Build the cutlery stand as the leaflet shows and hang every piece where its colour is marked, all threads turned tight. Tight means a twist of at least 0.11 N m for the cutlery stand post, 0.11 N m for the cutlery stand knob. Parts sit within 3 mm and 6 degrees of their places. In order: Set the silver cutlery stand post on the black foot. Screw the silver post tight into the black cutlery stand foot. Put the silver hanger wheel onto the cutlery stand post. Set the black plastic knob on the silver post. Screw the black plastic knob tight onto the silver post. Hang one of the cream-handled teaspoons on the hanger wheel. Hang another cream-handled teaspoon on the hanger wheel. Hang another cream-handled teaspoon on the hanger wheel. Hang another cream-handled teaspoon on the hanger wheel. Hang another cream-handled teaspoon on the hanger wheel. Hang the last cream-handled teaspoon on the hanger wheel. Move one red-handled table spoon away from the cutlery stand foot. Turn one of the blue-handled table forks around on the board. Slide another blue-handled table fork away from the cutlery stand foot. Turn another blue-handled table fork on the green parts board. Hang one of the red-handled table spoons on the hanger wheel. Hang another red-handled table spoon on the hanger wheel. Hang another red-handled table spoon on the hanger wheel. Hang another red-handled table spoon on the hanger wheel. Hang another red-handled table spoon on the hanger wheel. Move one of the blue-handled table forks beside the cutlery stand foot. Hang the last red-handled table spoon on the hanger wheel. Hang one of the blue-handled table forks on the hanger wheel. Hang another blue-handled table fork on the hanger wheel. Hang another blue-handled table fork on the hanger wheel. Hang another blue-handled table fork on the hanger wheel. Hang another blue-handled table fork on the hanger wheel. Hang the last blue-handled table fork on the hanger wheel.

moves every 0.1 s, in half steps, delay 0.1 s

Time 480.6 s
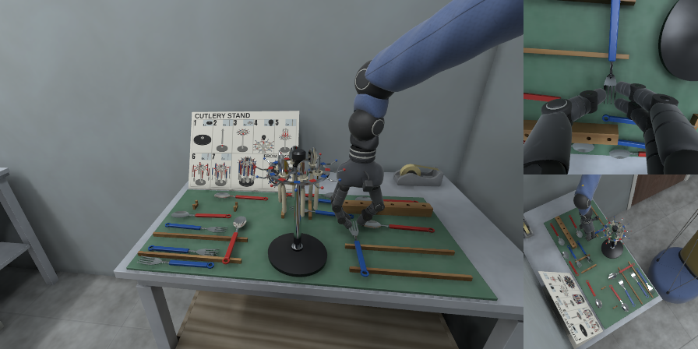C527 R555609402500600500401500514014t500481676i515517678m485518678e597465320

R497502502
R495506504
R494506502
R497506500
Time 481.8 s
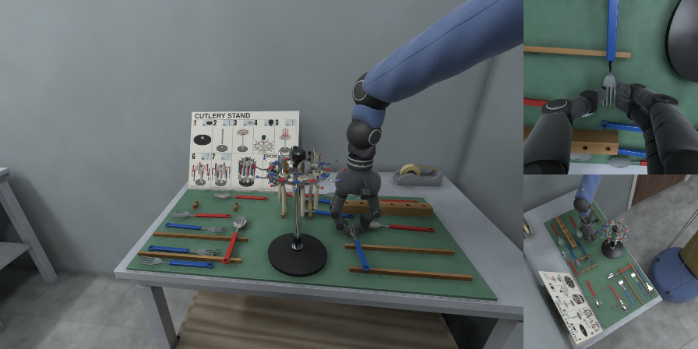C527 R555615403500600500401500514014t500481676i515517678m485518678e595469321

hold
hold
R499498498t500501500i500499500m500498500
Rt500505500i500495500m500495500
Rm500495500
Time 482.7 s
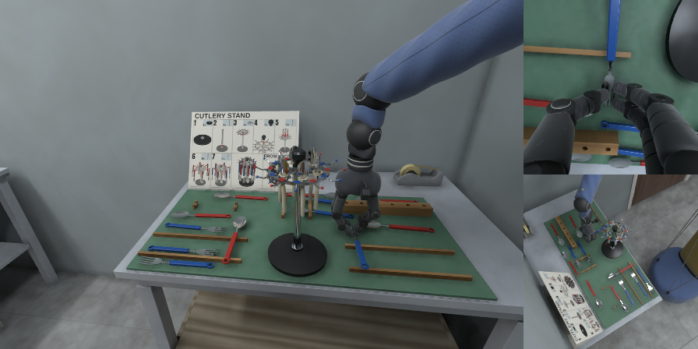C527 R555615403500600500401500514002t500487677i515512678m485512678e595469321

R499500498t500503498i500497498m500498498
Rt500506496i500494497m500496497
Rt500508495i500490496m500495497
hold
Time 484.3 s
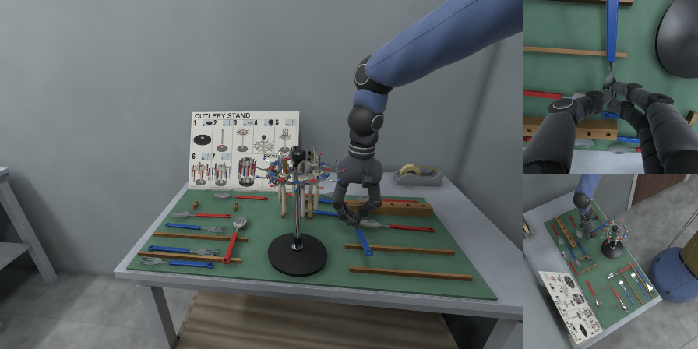C527 R555607403500600500401500514000t500490675i515513679m485504676e598465319

R498496494500490500500
R498494484500476500500
R500494473500458500500
R501496464500442500500e510482487
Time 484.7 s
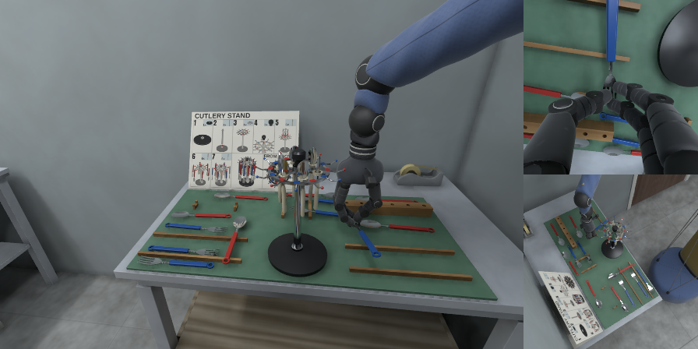C527 R555606401500600500400500502000t500490675i515513679m485504676e598464318

R500496460498432501500
R501494454498426501500
R502494452500422500500
R501494452500422500500
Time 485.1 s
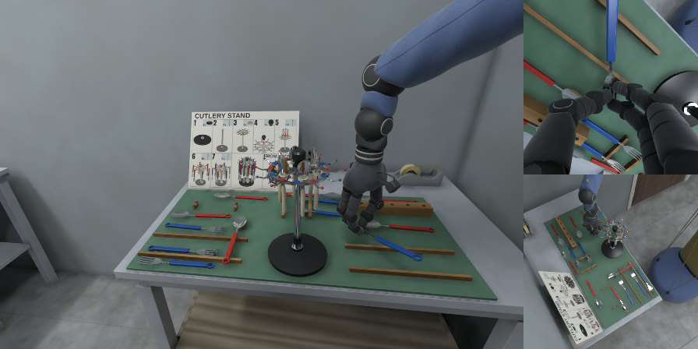C527 R556606392500600500413500451000t500490675i515513679m485504676e601460314

R502496452497422500500e511484482
R501494454498422501500e511480482
R499494456500422500500e512482479
R503494450500420500500
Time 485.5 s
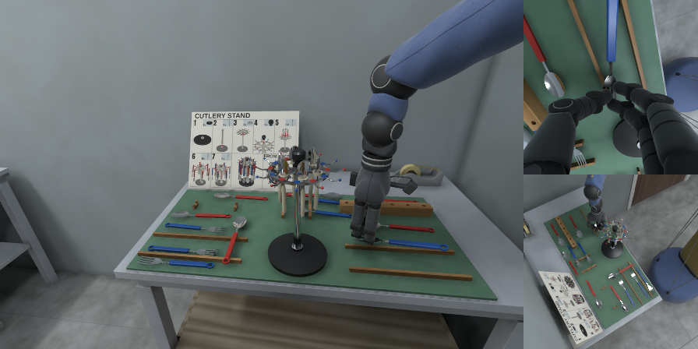C527 R557606382500600500455500411000t500491675i515513679m485504676e604456309

R502496452498422501500
R501496452498422501500
R503494453500422500500e511488474
R501494454500422500500e513484473
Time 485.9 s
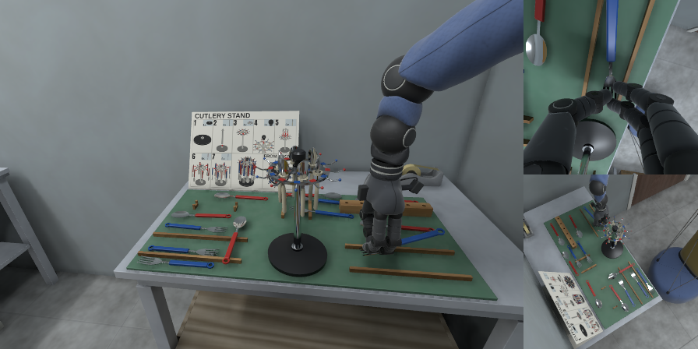C527 R557605372500600500512500401000t500491675i515513679m485504676e607453302

R502494452500420500500e512496466
R502494452500422500500e513506458
R501496452500422500500e512506459
R501496454500424500500
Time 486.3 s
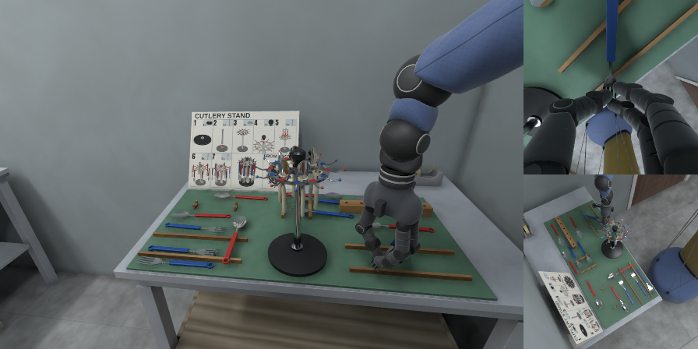C527 R558605361500600500566500425000t500491675i515513679m485504676e610452295

R501498454498426501500
R501504457498430501500e508512464
R499512468500446500500e507516470
R499520476500464500500e500518487
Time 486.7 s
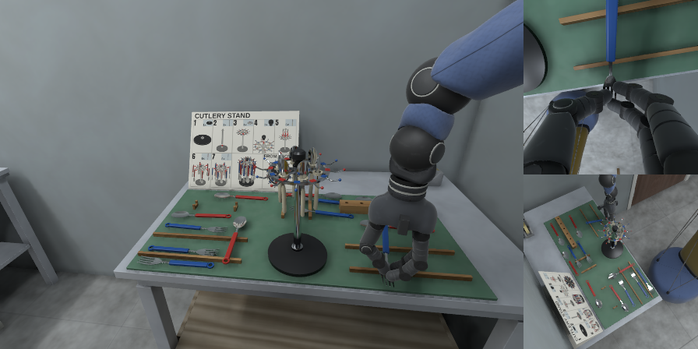C527 R558606352500600500595500469000t500491675i515513679m485504676e612452287

R499520488500482500500e498510501
R499518496500492500500e500506503
hold
R498500497
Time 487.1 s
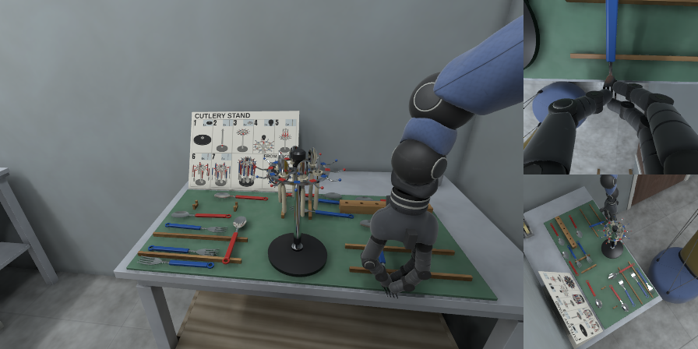C527 R559611350500600499598500482000t500491675i515513679m485504676e612454286

hold
hold
R497500500502500499500
R497504500
R499506498
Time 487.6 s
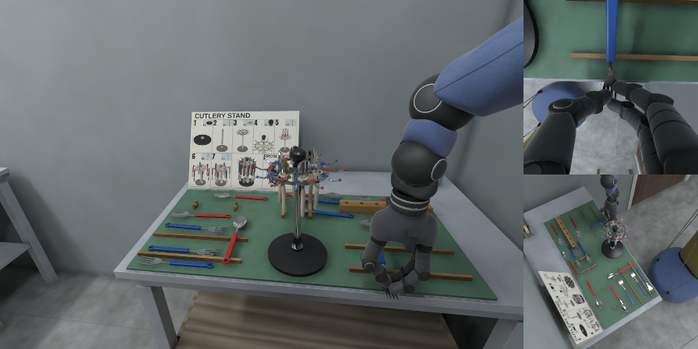C527 R559611350500600500598500482000t500491675i515513679m485504676e612455286

R499506498
R497508500
R497508500
R499506498
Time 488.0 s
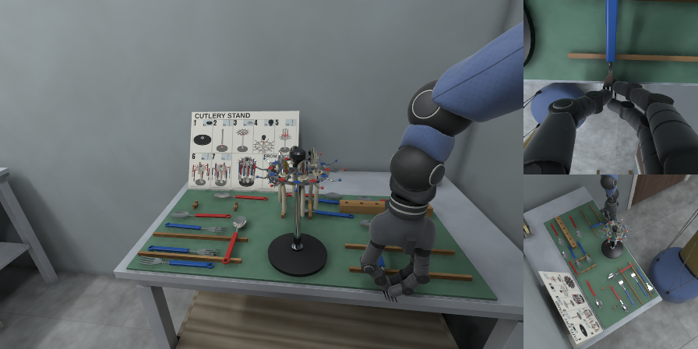C527 R559613350500600500598500482000t500491675i515513679m485504676e612456287

R498506497
R498504497t500506498i500492497m500500499
Rt500500499i500497498m500505501
Rt500493501i500503499m500511502
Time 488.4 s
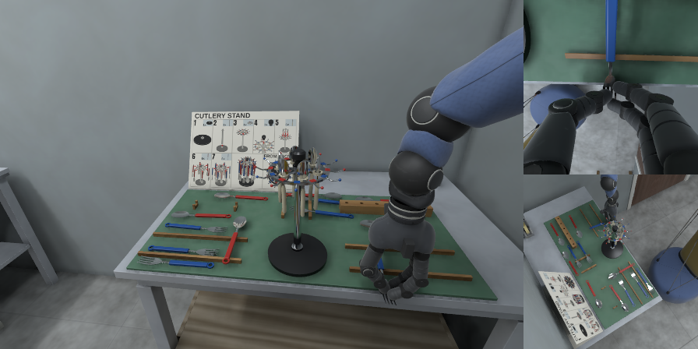C527 R559615350500600500598500482000t500491675i515513679m485505676e612457288

Rt500490501i500505499m500512502
R497498500t500490502i500506500m500509502
Rt500495501i500504501
hold
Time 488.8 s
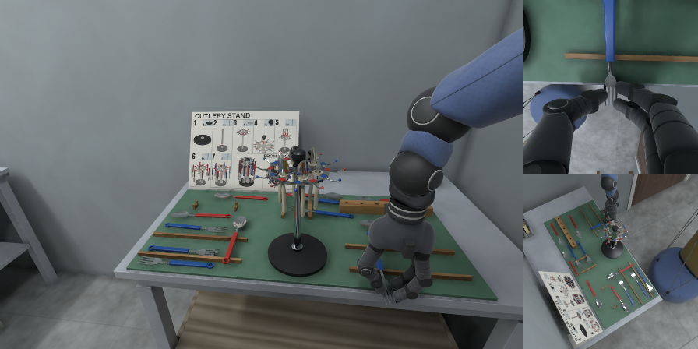C527 R559615350500600500598500482012t500482676i515516678m485516677e612457288

hold
Rt500501500
R499492498i500499500
R499482498
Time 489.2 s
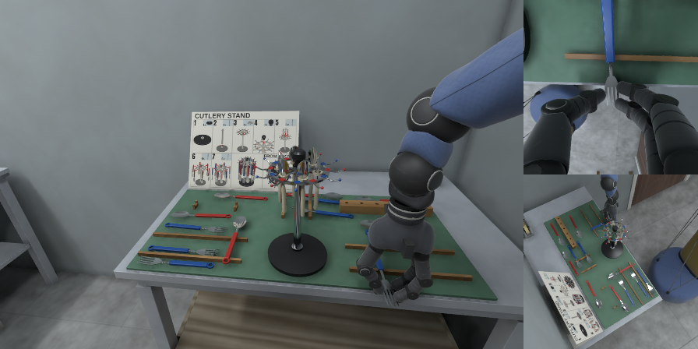C527 R559615350500600500598500482015t500480677i515518678m485517678e612457288

R494472492500502500500
R487464482500508500500
R473462463500516500500t500492500i500508500m500508500
R455468439500526500500t500483500i500516500m500517500
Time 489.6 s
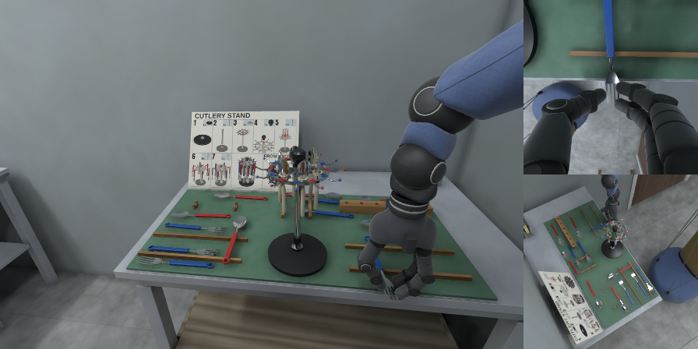C527 R558610349500600500598500480014t500481677i515517678m485517678e613455285

R436480420500536500500t500481500i500519500m500519500
R417490412500544500500e502508486
R402496411500548500500
R391496426500548500500
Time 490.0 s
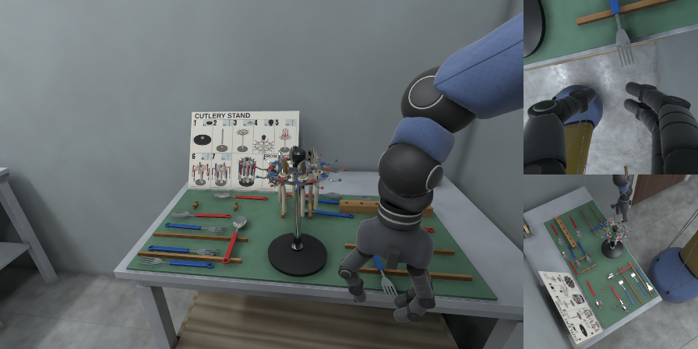C527 R545606333500600500589500455050t500463677i515535678m485535678e614455279

R381496436500548500500t500499500
R374496451498548501500e469544583
R373496467498548501500e458548605
R378496483500544500500e446554615
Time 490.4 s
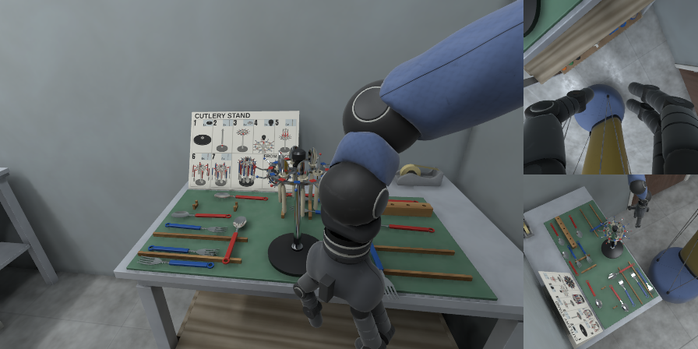C527 R520605319500600501567500426054t500461677i515538678m485538678e610463292

R382496492500542500500e436560612
R388496503500540500500e430562607
R391498511500540500500e422556610
R394496521500540500500e415542613
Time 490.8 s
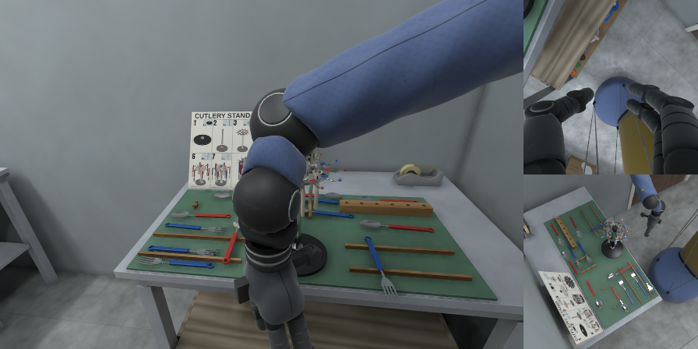C527 R495605318500600501540500409054t500461677i515538678m485538678e595477318

R397494532500540500500
R399496542500538500500
R394498556500540500500
R391496568500540500500e395510593
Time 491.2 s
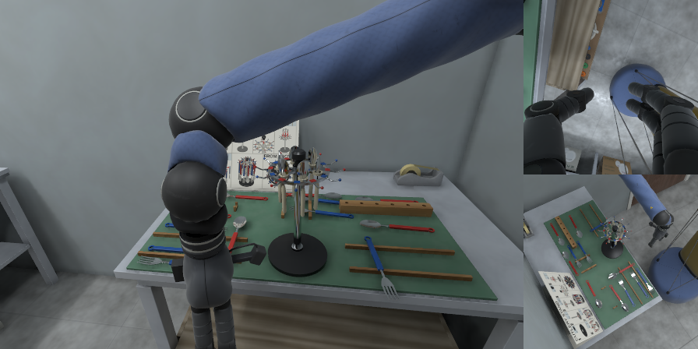C527 R473605325500600501512501401054t500461677i515538678m485538678e574486343

R395494580500532500500
R402494593500522500500
R413496601500512500500
R426498605e434478549
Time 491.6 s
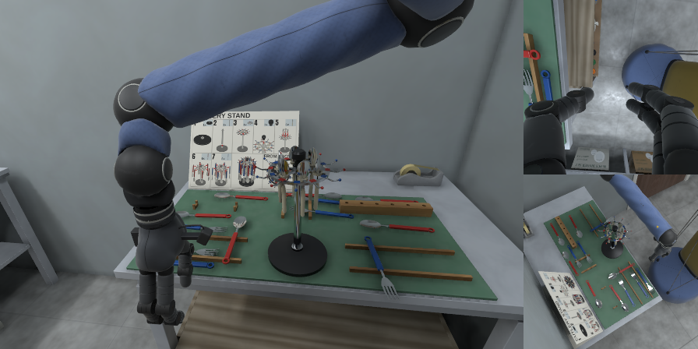C527 R450604342500600500488500401054t500461677i515538678m485538678e551487361

R439504600e443470544
R451512589e455484531
R466524565
R480530537
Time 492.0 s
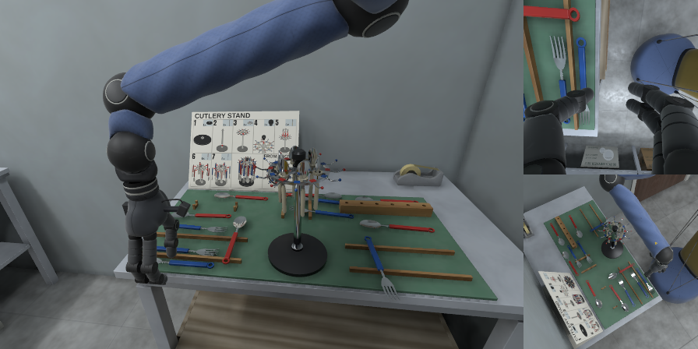C527 R437606364501600499486499401054t500461677i515538678m485538678e537483371

R492530513
R497522500
R499510498
hold
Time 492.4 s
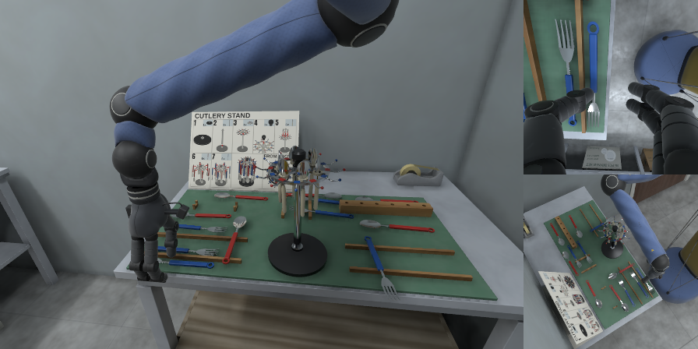C527 R434612369500600500486500401054t500461677i515538678m485538678e534487371

hold
hold
R498500494
R498502491
R497506492
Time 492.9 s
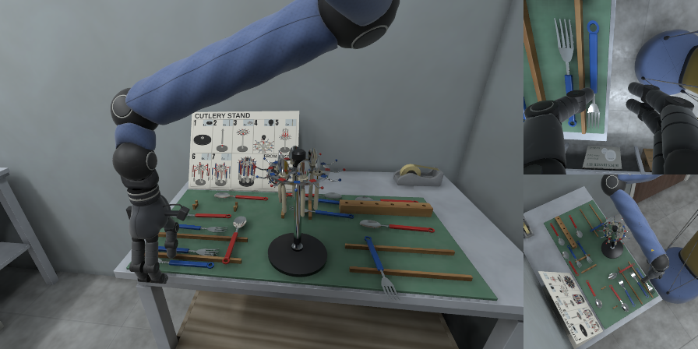C527 R434613369500600500486500401054t500461677i515538678m485538678e534487371

R496508495
R498508497
R499506498
R497506500
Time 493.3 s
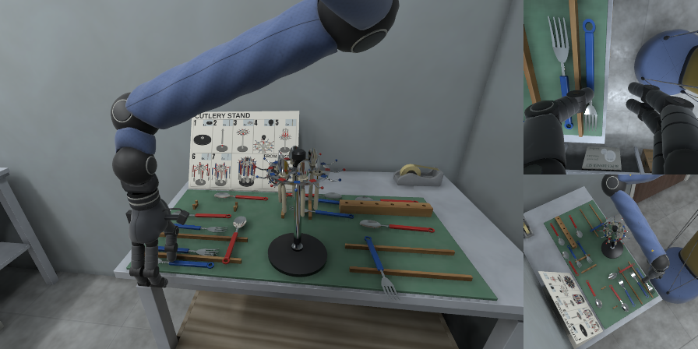C527 R434615368500600500486500401054t500461677i515538678m485538678e534489371

R499498498
hold
hold
R497498500
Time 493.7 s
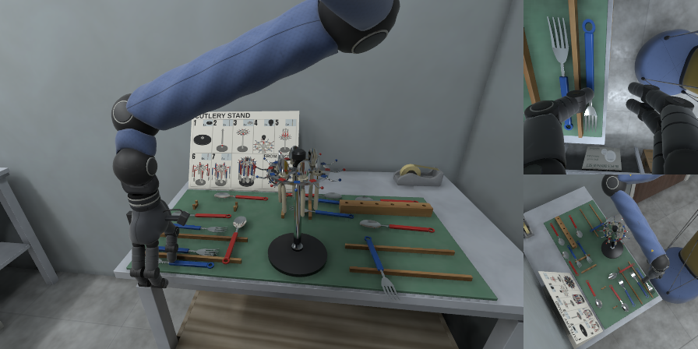C527 R435615368500600500486500401054t500461677i515538678m485538678e534489371

Rt500499500
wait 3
R497500500
R498500497
R497502492
R497502490
R496500485
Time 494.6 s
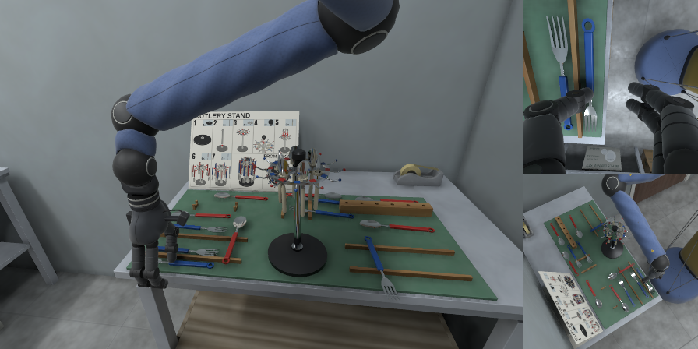C527 R434615368500600500486500401056t500459677i515538678m485538678e534489371

R496500485
Rt500503500
Rt500504500
hold
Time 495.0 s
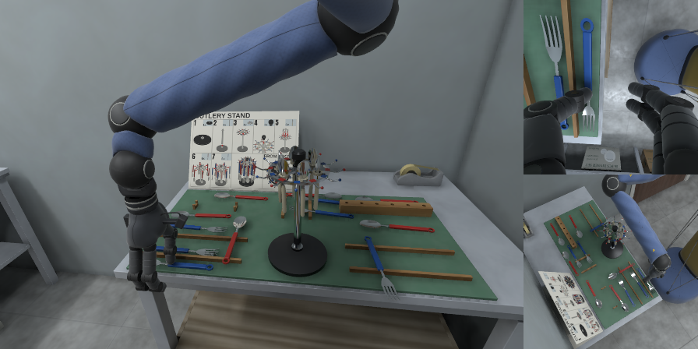C527 R434615366500600501486501401057t500458677i515538678m485538678e534490370

Rt500503500
hold
R498490497t500503500
R498476497497500500500
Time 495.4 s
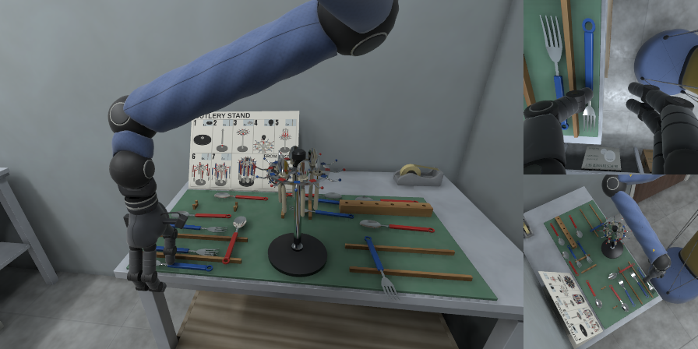C527 R434615366500600501486501401056t500459677i515538678m485538678e534490370

R497476500
Rt500499500
R499496498
hold
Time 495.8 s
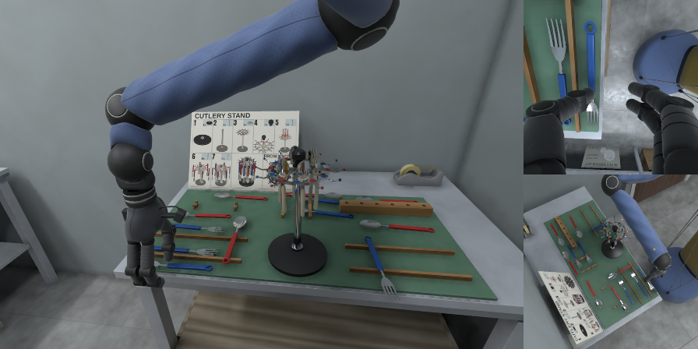C527 R434612366500600500486500401054t500461677i515538678m485538678e534488371

R499498498t500501500i500499500m500499500
R490494503t500510500i500490500m500490500
R475486513t500512500i500487500m500488500
R456480528t500513500i500487500m500488500
R440476540t500512500i500487500m500487500
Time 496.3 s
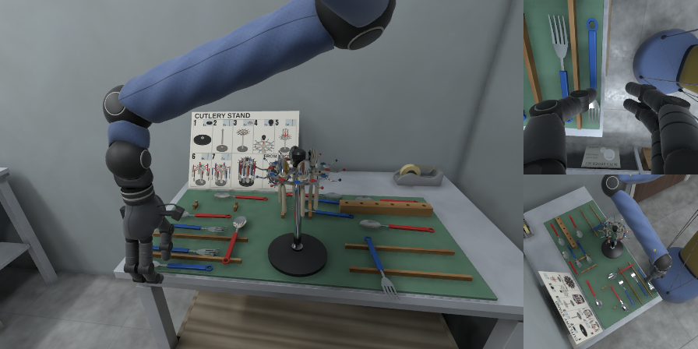C527 R432610367500600499486499401039t500469677i515530679m485531678e532487372

R440486540500498500500t500503499i500497499m500497499
R454504532t500507498i500494498m500494498
R473518517t500502499i500498499m500499499
R488522504t500506499i500495499m500495499
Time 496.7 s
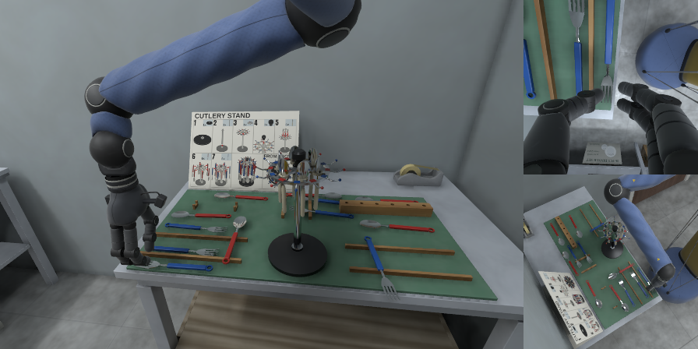C527 R421609376500600499487499401021t500478676i515521678m485521677e521487377

R499518498t500507498i500494499m500494499
Rt500499501i500501501m500502501e498500501
R499500498502500499500t500502500i500499500m500499500
Rt500496502i500503501m500503501
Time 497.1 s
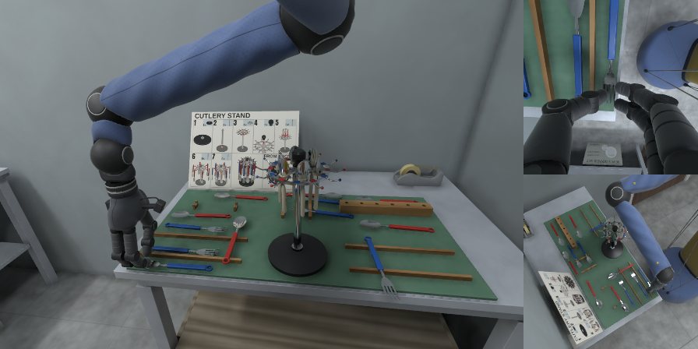C527 R419612376500600499487499401009t500484675i515516677m485517677e520489377

Rt500502500i500498500m500498500
Rt500505498i500495499m500495499
Rt500499501i500501501m500499501
R498502497i500502501
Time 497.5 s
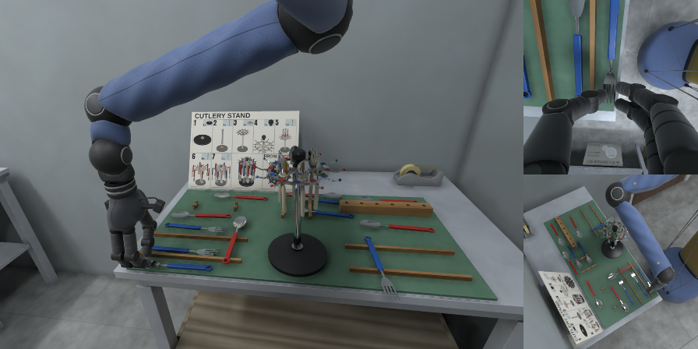C527 R419612376500600500487500401009t500484675i515515677m485517677e519489377

R495508496
R496510498
R497508500t500499500
R497508500
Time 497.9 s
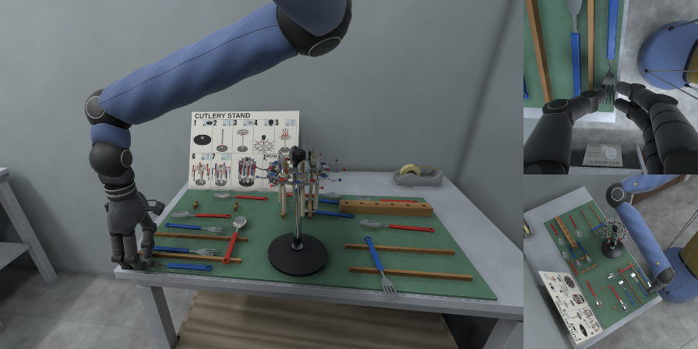C527 R419614376500600499487500401013t500482677i515517678m485517678e519490377

R498508497
R498508497
R499508498
R499498498
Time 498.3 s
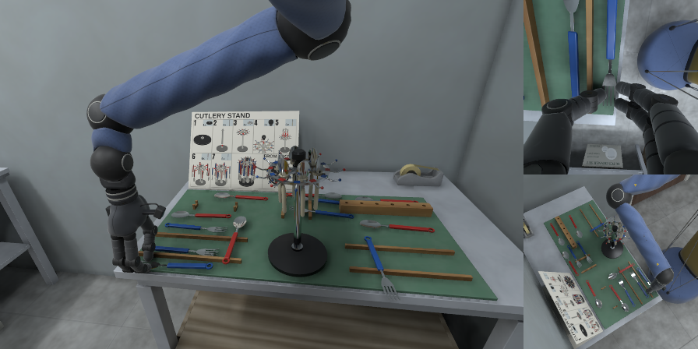C527 R419616376500600500487500401013t500481677i515517678m485517678e518491376

hold
Rt500499500
hold
hold
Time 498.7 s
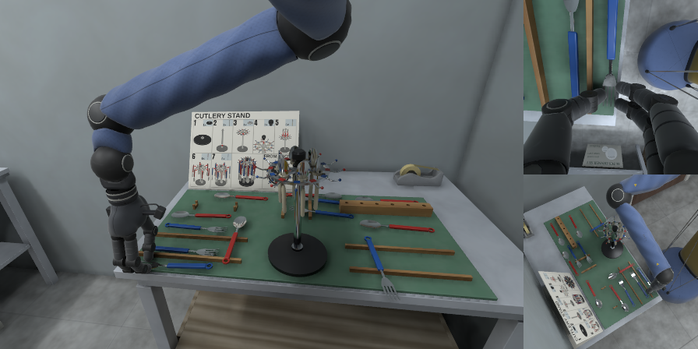C527 R419616376500600500487500401013t500481676i515517678m485517678e519491376

hold
R497498500
hold
Ri500499500m500499500
Rt500504500i500495500m500495500
R499500498
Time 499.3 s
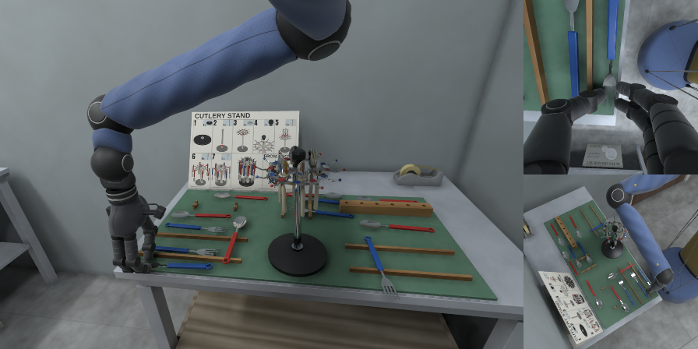C527 R419616376500600500487500401013t500481676i515517678m485517678e518491376

Rt500505500i500495500m500499500
Rt500505500i500494500
Rt500505500
Rt500505500i500494499
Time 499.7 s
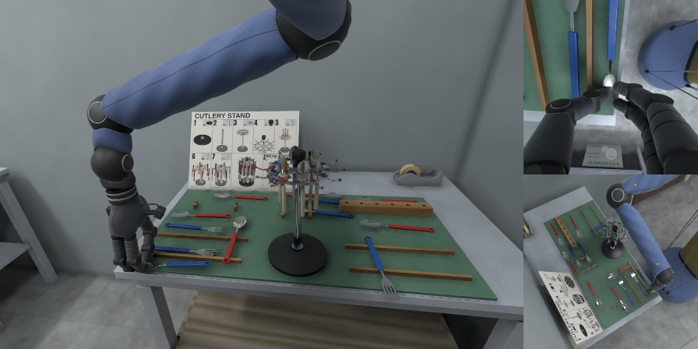C527 R419616376500600500487500401005t500487676i515513679m485515678e519491376

R497500500t500501500i500497499m500498500
Rt500504497i500494497m500495498
Rt500508496i500491496m500492497
Rt500510496i500490496m500492497
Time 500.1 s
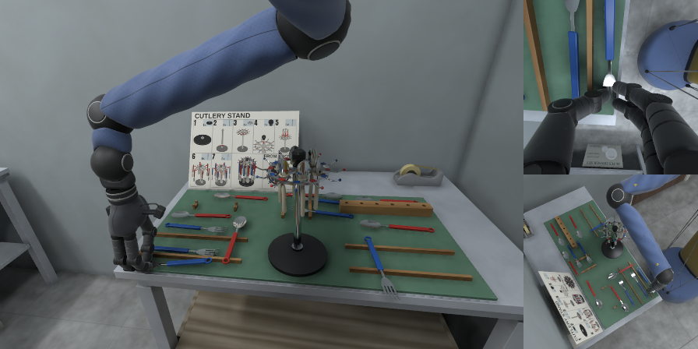C527 R419616376500600500487500401002t500488676i515512679m485513678e518491376

Rt500510496i500490496
hold
hold
R499494498
R499486498
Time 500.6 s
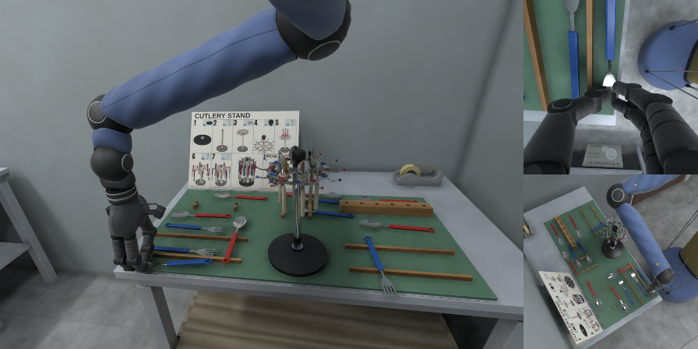C527 R419616376500600500487500401002t500488676i515512679m485512678e518491376

R499472498
R499462498
R497462500e501468512
R499470498e498464514
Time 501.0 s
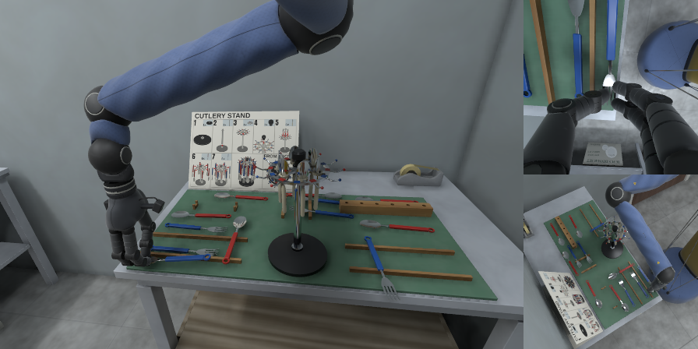C527 R419611376500600500487500401002t500488676i515512679m485512678e519488377

R499482498e499478508
Re501494502
hold
hold
